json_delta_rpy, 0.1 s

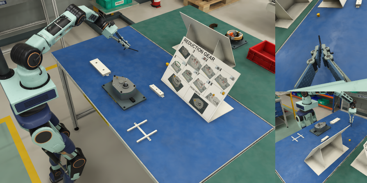R 695 174 74, 43 -68 -59, -84 -54 0, 5. Base. Camera -128 -1152 1057, 42 61 -67, 82 -57 -1

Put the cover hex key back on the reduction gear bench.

{"arm": {"position": {"x": 12.9, "y": 2.9, "z": -8.8}, "rotation": {"roll": -1.5, "pitch": -0.6, "yaw": 5.7}, "grip": 0.00}}
